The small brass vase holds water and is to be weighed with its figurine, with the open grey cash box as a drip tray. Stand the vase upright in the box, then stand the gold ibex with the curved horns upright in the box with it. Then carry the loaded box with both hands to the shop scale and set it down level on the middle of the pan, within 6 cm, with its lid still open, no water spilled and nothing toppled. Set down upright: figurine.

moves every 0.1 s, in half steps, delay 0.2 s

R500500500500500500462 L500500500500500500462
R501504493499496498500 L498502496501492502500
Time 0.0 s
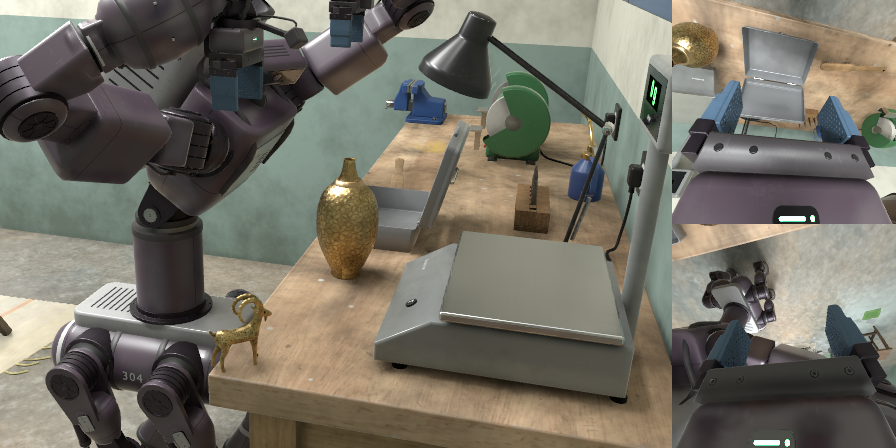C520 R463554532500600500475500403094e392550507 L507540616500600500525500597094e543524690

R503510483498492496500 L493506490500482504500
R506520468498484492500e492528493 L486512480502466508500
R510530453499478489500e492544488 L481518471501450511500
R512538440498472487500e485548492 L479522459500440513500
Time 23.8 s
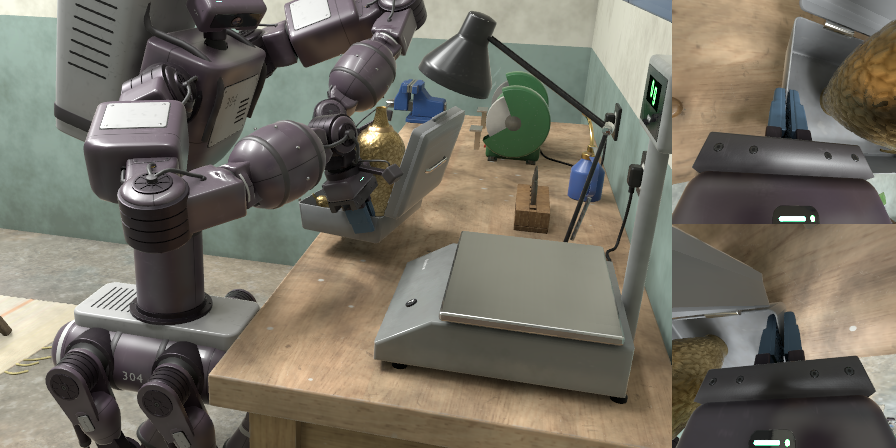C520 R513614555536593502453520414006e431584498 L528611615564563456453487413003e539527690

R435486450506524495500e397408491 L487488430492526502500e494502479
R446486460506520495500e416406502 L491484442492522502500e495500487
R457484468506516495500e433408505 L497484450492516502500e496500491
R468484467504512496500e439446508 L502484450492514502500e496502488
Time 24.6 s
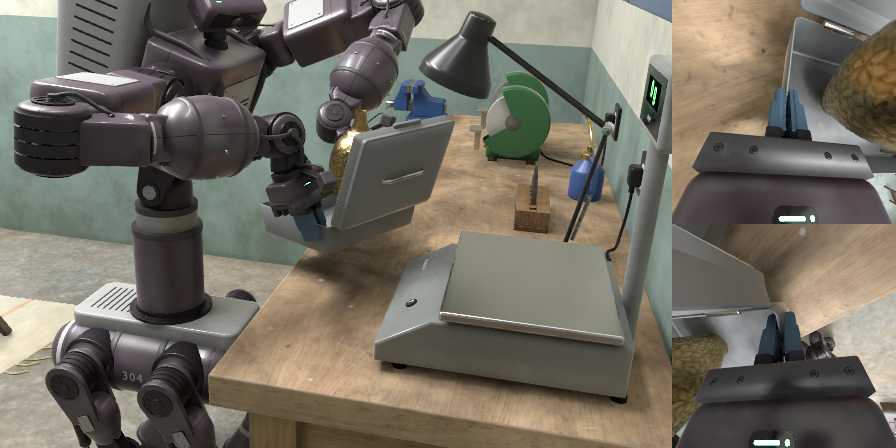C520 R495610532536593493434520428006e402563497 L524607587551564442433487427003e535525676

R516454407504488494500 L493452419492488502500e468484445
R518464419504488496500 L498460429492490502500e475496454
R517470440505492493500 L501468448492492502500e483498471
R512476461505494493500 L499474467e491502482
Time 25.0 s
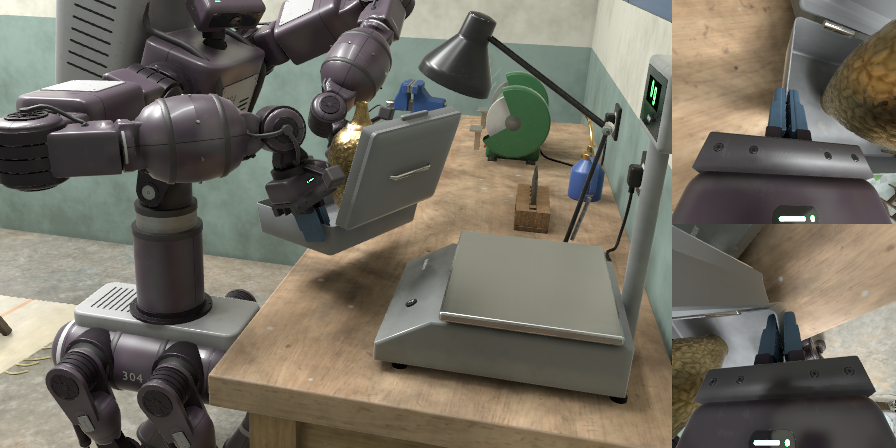C520 R498604516535593496438520424006e397566497 L523601572555564446438488422003e528521663

R504482482 L497480486492498502500e498502496
L500486496e504504504
Le507504510
R499490503
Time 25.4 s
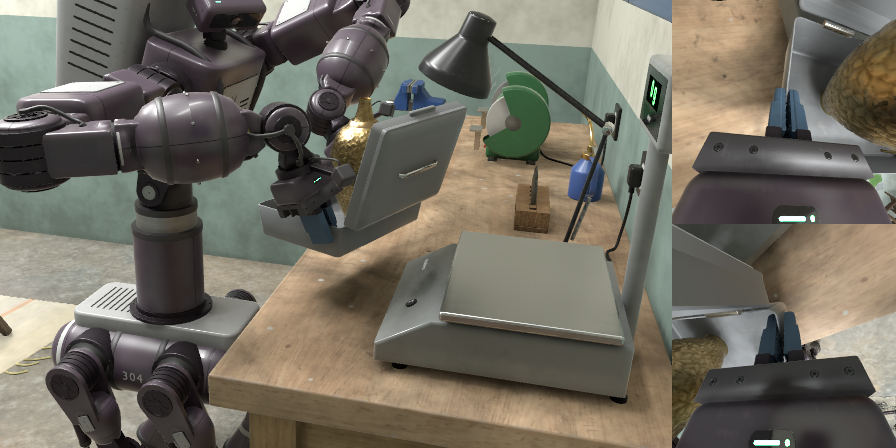C520 R499602510536593497440520422006e397566497 L523599567556564447440488421003e526521659

hold
L499490503492500502500
R499488503 L499488503
Re496532500 Le513504512
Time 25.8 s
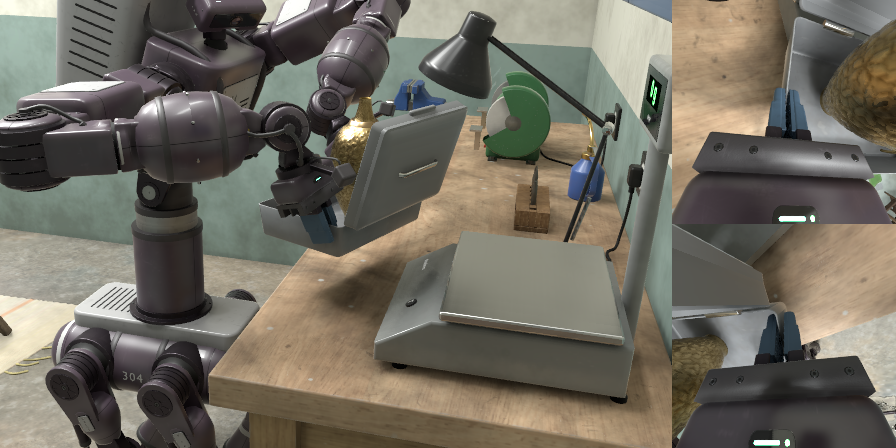C520 R499601510536593496440520422006e397566497 L523599567556564447440487421003e526521659

Re498544501 L499488503e517506512
R499492503e500554500 L499490503e523512511
R503488501e500558500 Le526514512
Re504564500 Le529518512
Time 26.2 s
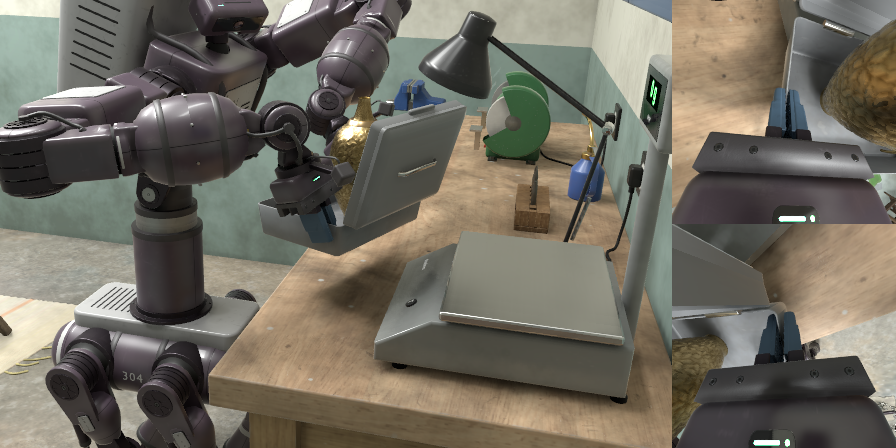C520 R499601510536593496441520422006e398570497 L523599568556564447440487421003e527522659

Re506566499 Le531520513
Re508570498 Le533522512
Re513572498 Le537528511
Re516574496 Le538530512
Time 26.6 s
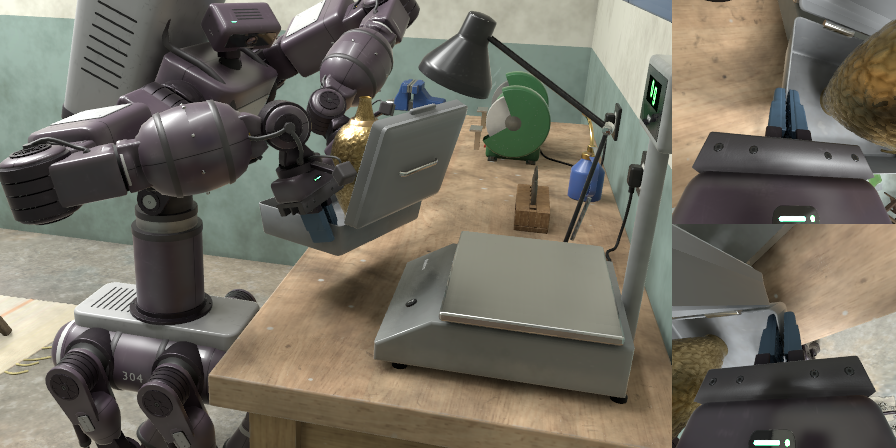C520 R499601511536593497441520422006e400581497 L523599568556564447440487421003e532526659

Re519570497 Le535530512
Re516562496 Le532528511
Re519560497 Le533532508
Re522562495 Le535536507
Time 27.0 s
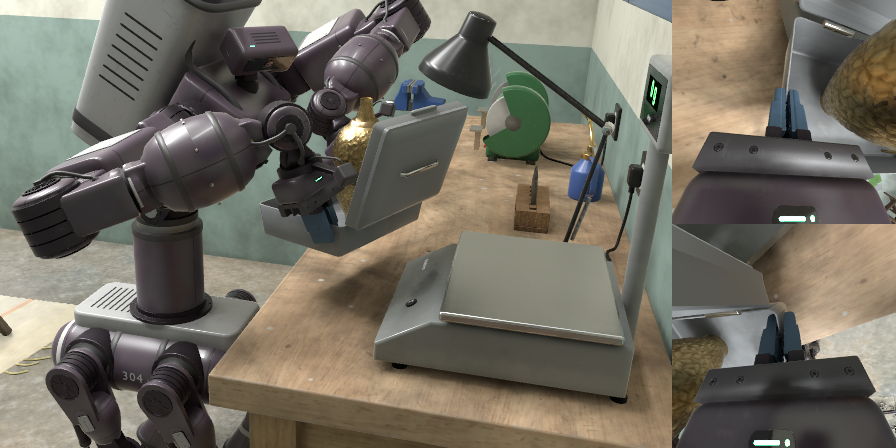C520 R499601511536593497441520422006e404592496 L523598568556564447440487421003e538532660

R500492500e526562494 L503490501e531536509
R498490501e528560493 Le530536510
Re526554494 Le527534509
R499490503e522544495 Le523530511
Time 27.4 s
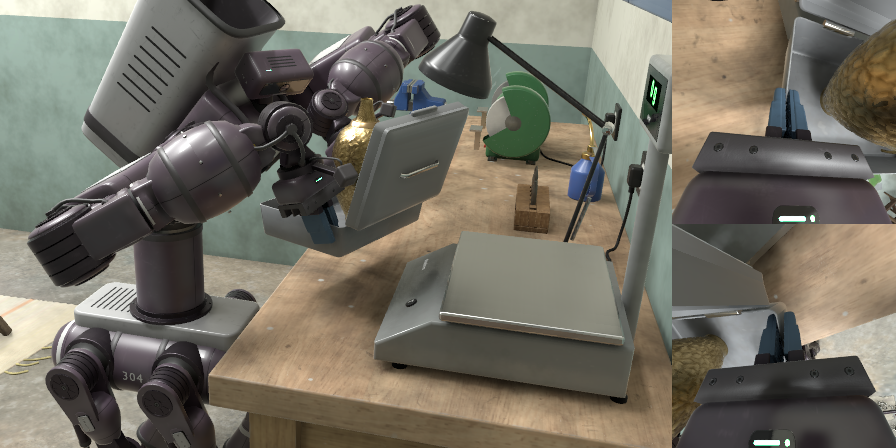C520 R499601510536593497441520422006e410602494 L523599567556564447440487421003e544540660

Re518534495 L499488503e518522509
R496492502e513528498 Le515520508
Re508524498
L499490503
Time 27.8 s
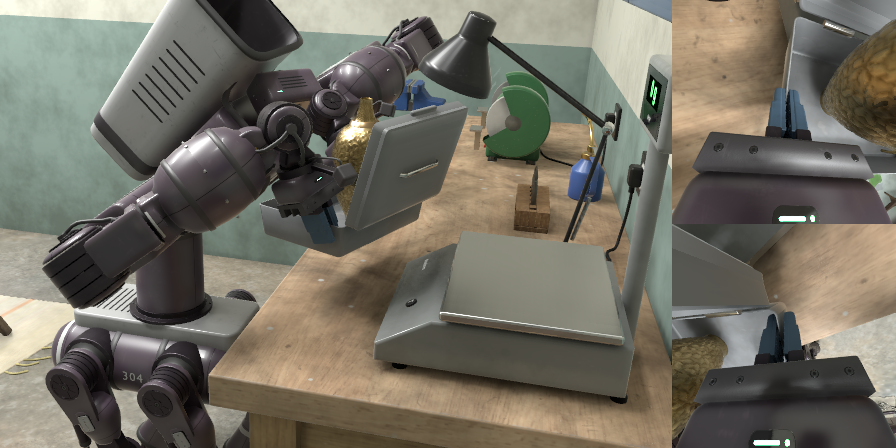C520 R499601510536593497441520422006e414608493 L523599567556564447440487421003e547545660

hold
hold
R502490490506498495500e492498502 L498488492e507514496
R505486475507496496500e488488504 L498484479492496502500e509524487
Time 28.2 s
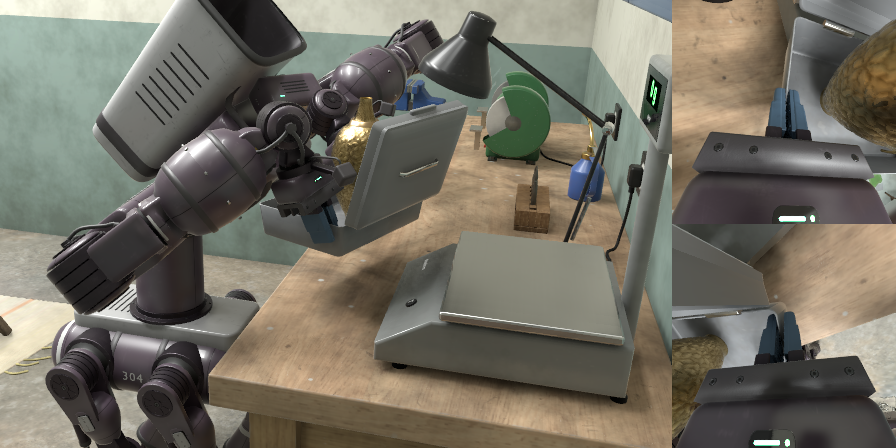C520 R499601510536593497441520422006e415609493 L523599567556564447440487421003e547545660

R510480453507492496500e492486502 L495478460492494502500e508540467
R516476438506490495500 L497474445492490502500e507554452
R523474426506488495500 L500472437492488502500e502560441
R532478421506486495500 L504474433492486502500e494564440
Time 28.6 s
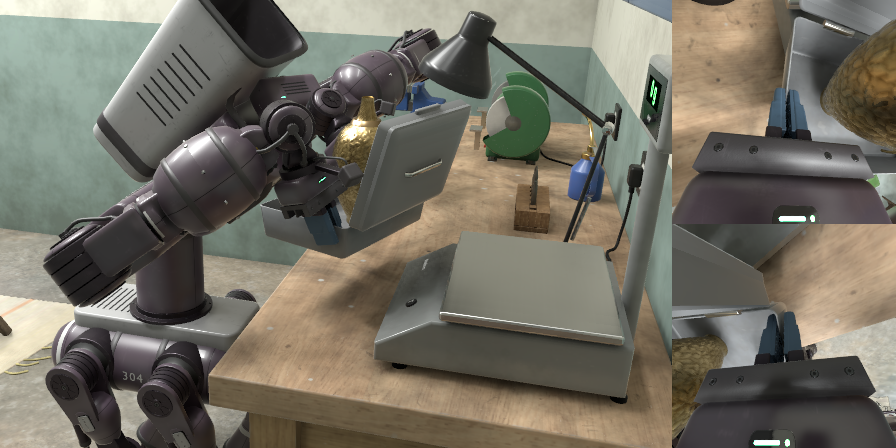C520 R502599501536593498445520419006e414606493 L523596559559564450444488418003e548552652

R544480422507484496500 L512478436492486502500e492568439
R552480429506484495500 L517478440491484500500e491560451
R560484441506484495500 L527482451491484500500e489546461
R573488450507484496500 L540486460491484500500e491524478
